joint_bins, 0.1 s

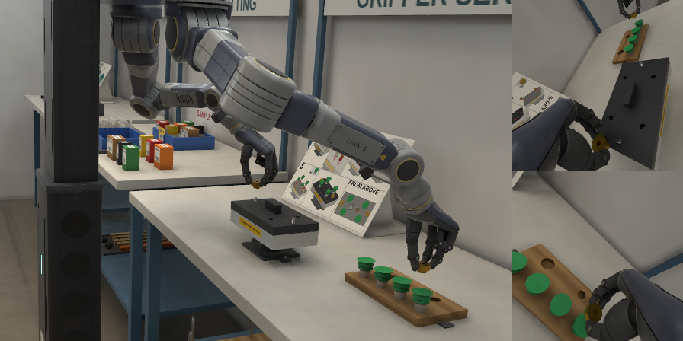R joints 89 73 -110 78 92 -32 -24, 458 -478 111, 0 -1 -100, 99 14 0, 22, tips 15 27 124, 24 63 126, 6 64 125, -10 41 57, -22 41 51. L joints 58 49 -112 120 27 -62 30, 363 49 153, 0 0 -100, -75 66 0, 20, tips 14 -27 124, 23 -61 125, 6 -64 126, -10 -43 56, -22 -41 51. Torso joints 731. Base. Camera -358 -1336 514, 45 87 -21, 89 -45 6

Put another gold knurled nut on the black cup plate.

131 130 128 141 127 125 123 17 128 128 128 128 128 128 128 128 128 128 128 128 128 128 128 127 127 126 126 126 130 128 15 128 128 128 128 128 128 128 128 128 128 128 128 128 128 128 127 128 128 128
